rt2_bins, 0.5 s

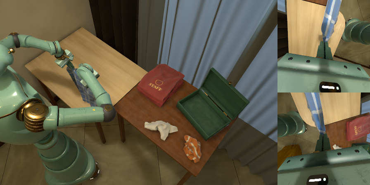R 419 -105 427, 24 14 -96, 97 -3 24, 2. L 417 109 426, 24 -14 -96, -97 -4 -24, 2. Base. Camera -19 -849 1615, 41 34 -84, 66 -75 2

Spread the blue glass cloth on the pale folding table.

0 128 128 128 128 128 128 255 128 128 128 128 128 128 254 127 222 127
